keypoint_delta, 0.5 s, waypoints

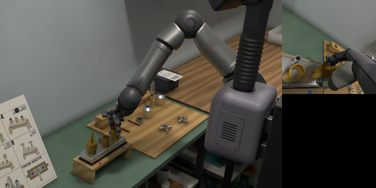R -34 805 1321, 0 100 1, -34 -1 94, 31, tips 12 16 105, 20 60 105, 6 60 106, -8 36 47. Base. Camera 928, 3 45 89, 100 -7 0

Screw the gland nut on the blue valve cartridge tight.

R501499499498501483504501515t500492500i500510500m499510499r500499504 B500500500
